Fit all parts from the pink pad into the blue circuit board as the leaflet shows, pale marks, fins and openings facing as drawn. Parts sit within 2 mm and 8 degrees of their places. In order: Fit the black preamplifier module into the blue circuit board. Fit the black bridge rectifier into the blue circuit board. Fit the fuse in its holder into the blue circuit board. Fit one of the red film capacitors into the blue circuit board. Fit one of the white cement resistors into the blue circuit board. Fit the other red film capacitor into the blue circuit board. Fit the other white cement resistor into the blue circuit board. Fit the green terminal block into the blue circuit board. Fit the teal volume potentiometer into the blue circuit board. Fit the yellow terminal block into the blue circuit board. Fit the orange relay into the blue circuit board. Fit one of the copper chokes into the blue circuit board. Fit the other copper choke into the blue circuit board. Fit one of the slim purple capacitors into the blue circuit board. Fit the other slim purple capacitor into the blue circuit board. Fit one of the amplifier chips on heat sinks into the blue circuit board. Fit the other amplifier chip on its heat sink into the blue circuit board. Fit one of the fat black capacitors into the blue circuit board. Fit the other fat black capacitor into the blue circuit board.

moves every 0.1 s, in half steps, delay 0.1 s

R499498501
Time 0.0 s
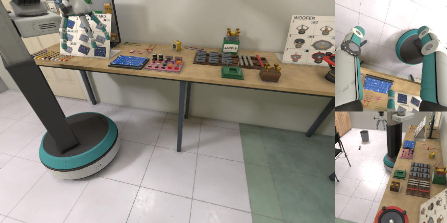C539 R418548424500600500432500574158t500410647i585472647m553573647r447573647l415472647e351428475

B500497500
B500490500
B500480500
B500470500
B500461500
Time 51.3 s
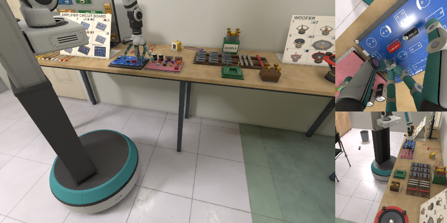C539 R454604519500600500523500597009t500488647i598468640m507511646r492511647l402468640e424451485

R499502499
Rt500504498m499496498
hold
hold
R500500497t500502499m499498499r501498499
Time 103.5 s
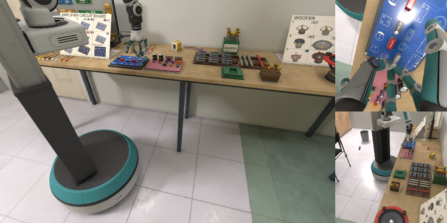C539 R447597519501600500547500588009t500488647i598469641m507510647r493510646l396466637e418444481

R429514532500438503500
R455526518500460503500
R479528508501482501500
R493522502
R500512497
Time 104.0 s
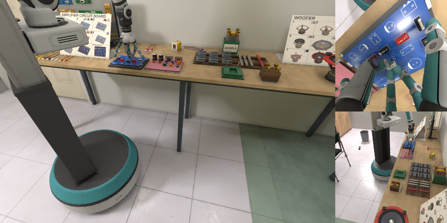C539 R438602523500600500523500597009t500488647i598469641m507510647r493510646l396466637e414447488

hold
R500500497500500500500
hold
hold
hold
hold
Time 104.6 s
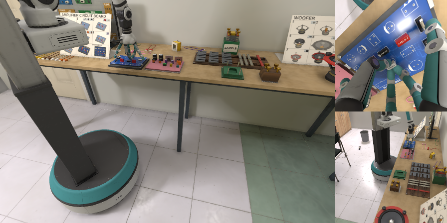C539 R438603523500600500523500597009t500488647i598469641m507510647r493510646l396466637e415448488

hold
R503498497
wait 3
R498498496
R498500496
R500504497
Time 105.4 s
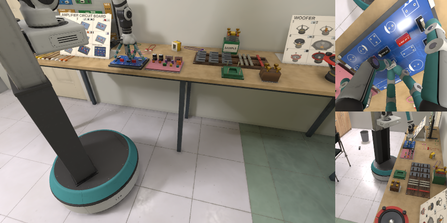C539 R439603523500600500523500597009t500488647i598469641m507510647r493510646l396466637e415448488

R500506497
R500504497
R500502497
hold
hold
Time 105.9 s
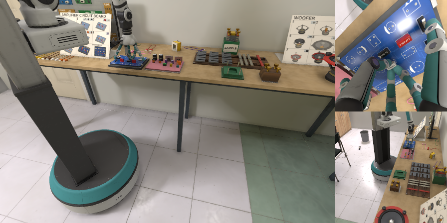C539 R439605523500600500523500597009t500488647i598469641m507510647r493510646l396466637e416449489

hold
R500500497t500503499m499498499r501498499
R500502497t500501500m500499500r500499500
R500502497t500499500m500501500r500501500
Rm501501500r499501500
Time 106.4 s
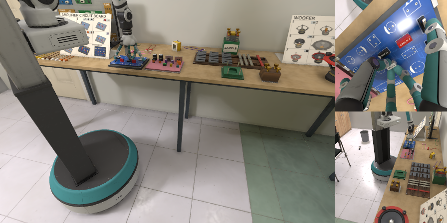C539 R439605523500600500523500597010t500487647i598468641m507511647r492511647l396466637e416449489

Rt500499499
Rt500499500m501501500r499501500
Rt500498500m501502500r499501500
Rt500499500m501501500
R500494497
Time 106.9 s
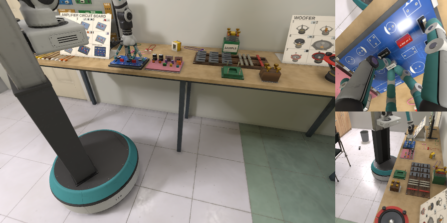C539 R439605523499600500523500597014t500485647i598468641m509512647r491512647l396466637e416449489

R500488497
R501480499
R506476497i507498495l496499497
R521472490i511496492l495498496
R541472483t500499500i512496491m501501500r499501500l493498494
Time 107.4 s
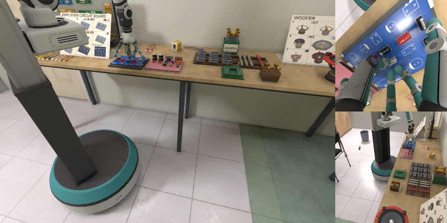C539 R441600522500600500523500597015t500485647i603467637m509512647r491512647l394465635e415446486

R567480478i509497493l496499496
R590492472i505498495l496499496
R605498467i503499497l497499497
R612500463
R616498461
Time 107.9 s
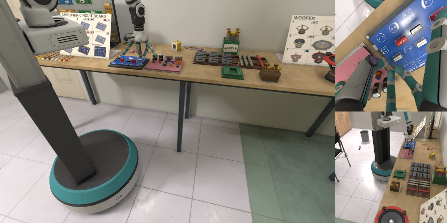C539 R468598514499600500523500597017t500484647i610465632m510513647r490513647l388464629e426448479

R614498461i502499498
R608498464
R598500466
R578506472i504499496
R555512480
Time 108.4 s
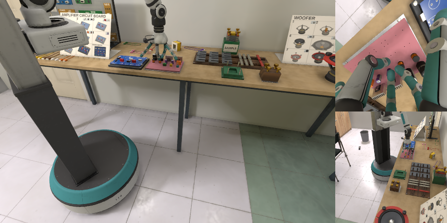C539 R492599506499600500523500597017t500484647i609464632m510513647r490513647l387463629e439456473

R529516489
R511516497
R501510499
hold
hold
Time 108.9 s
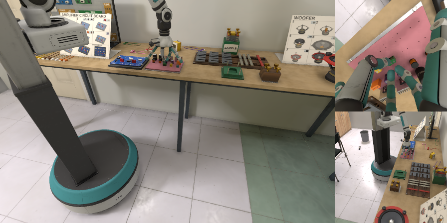C539 R496602505500600500523500597017t500484647i610464632m510513647r490513647l387463629e442459473

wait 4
R497498500
hold
hold
hold
R500508497
R500518497
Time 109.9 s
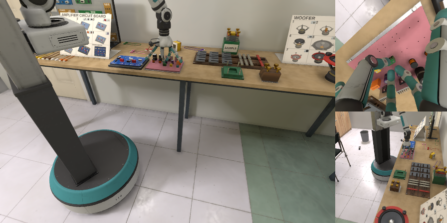C539 R496603505500600500523500597017t500484647i610464632m510513647r490513647l387463629e442459473

R500520497
R499516499t500502500i503499497m498498500r501498500
R499508499t500505500m497495500r503496500
R499502499t500505500r503496500
Rt500502500m496495500r504495500
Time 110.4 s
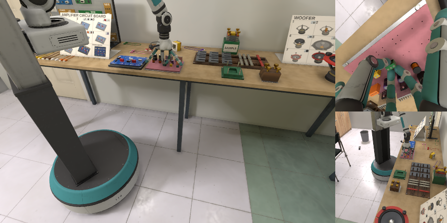C539 R496606505500600500523500597012t500486648i610464632m508511648r492511648l387463629e443462474

R500500497t500503498i502499498m498497498r502497498l501500501
Rt500505496i499500500m497495496r502496496l505502505
Rt500506496i498501502l506502505
Ri497501503m498496497r502497498l506502505
Rt500505498i498501502l505501504
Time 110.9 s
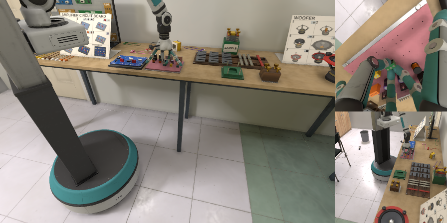C539 R496607505500600500523500597011t500486647i607465635m507510647r492511646l393465634e444462474

R500494500r501497499l506502504
R500488500
R499482499
R499476499i499500501r501496498l504501503
R493466499
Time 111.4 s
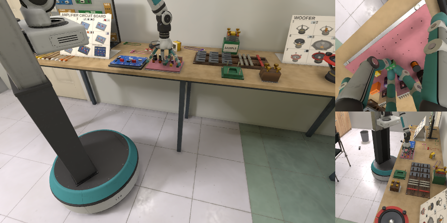C539 R496603505500600500523500597011t500486647i605466636m507511647r492511647l399467639e442460473

R480456501
R458458501
R431472503
R403488507
R383496508
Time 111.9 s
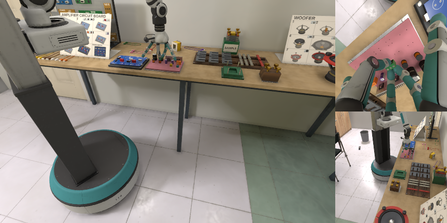C539 R485595506500600500523500597011t500486647i604466637m507511647r492511647l402468641e433450473

R373498509
R371498508
R371498508
R371498508
R371498508
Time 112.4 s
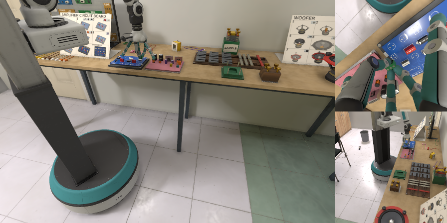C539 R451595509501600500523500597011t500486647i604466637m507511647r492511647l402468641e417441477

R371498508
R377500508t500505497m499496498
R391500507
R414508504
R441522502
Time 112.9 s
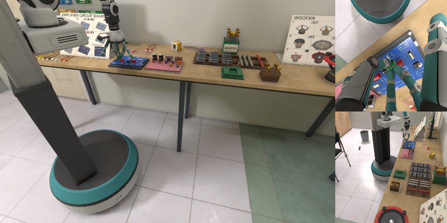C539 R419596511501600500523500597011t500486647i604466637m507511647r492511647l402468641e402437482

R468528502
R489524500
R499516499
R500508497
hold
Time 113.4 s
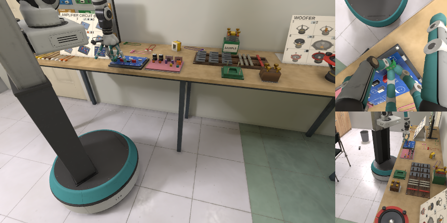C539 R413602511500600500523500597011t500486647i604466637m507511647r492511647l402468641e402441487

hold
hold
R501500499
R501502499500498500500
R500504500m500495498r500496498
R500504500
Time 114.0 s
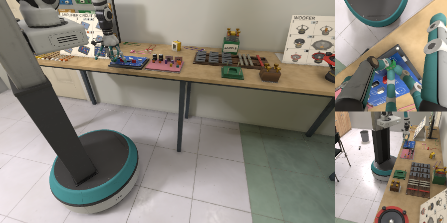C539 R413603512500600500522500598011t500486647i604466637m508510647r492511647l402468641e402441488

R500504497
R500504497
hold
R500500497
hold
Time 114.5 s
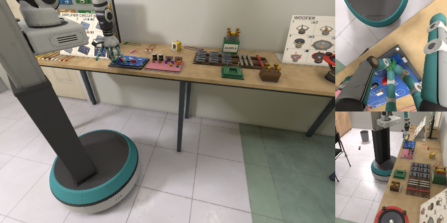C539 R413604512500600500522500598011t500486647i604466637m508510647r492510646l402468641e403442489

R500498497
hold
hold
R500500497
R500502497t500504498m500497499r500497499
Rt500502500m500499500r500499500
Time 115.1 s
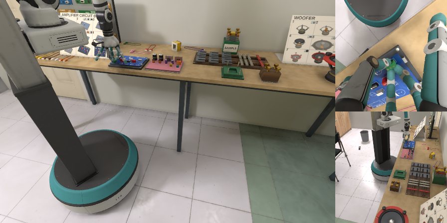C539 R413604512500600500522500598011t500486647i604466637m508510647r492510646l402468641e403443489

Rt500499500m500501500r500501500
Rr499501500
Rt500499499m501501499
Rt500499500r499501500
Rt500498500m502501500r498501500
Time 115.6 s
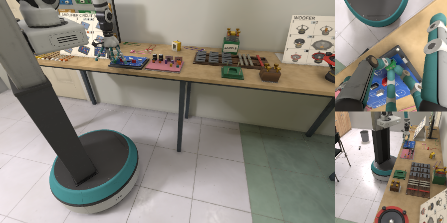C539 R413604512500600500522500598014t500484647i604466637m508512647r491512647l402468641e403443489

Rr499501500
Rt500499500i502499498m502502501l497499498
R500494497i505498496m501502500r500501500l491497494
R500486497i506498494m500501500l489497492
R503478497i506498495l490497492
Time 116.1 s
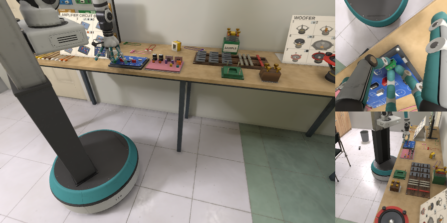C539 R413603512500600500522500598018t500483647i608465634m510513647r490513647l395466636e402442488

R511474497i504499496l493498494
R534476496i503499497
R561482491t500503500i501500499m499498500r501499500l497499497
R593490489t500502499m499499499
R616496485t500509495i502499498m495493496r505494496l501500500
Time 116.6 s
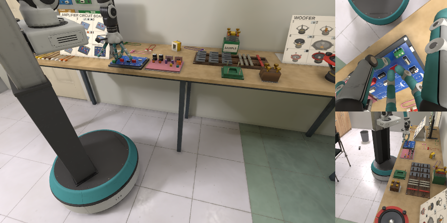C539 R425598511500600500522500598015t500485647i610464632m509513647r491513647l389464631e408439482

R628498484t500502500i503499497m499498500r501499500l499500498
R632498482t500502499m499498499r501498499
R635500482t500509495i500500499m495493495r505492495l499500499
R635500482t500499501i503499497m500500501r500500501l496499496
R635498482t500501500i503499497m498499500r501499500
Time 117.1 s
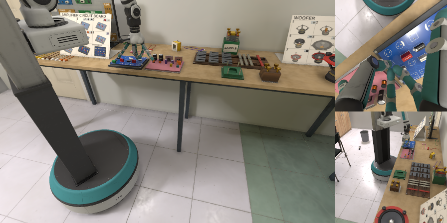C539 R461598507499600500522500598001t500493643i608465633m507506644r493507644l392465634e425445476

R634498483t500506497i501500499m494495496r505495496l498499498
R635500485t500497502i504499497m500502501r500502501l495498495
R634500483t500501500i503499497m498499499r502499499l496498496
R632498482501502499500t500494504m501504503r500504503l498499498
R627498485i504499496l498499498
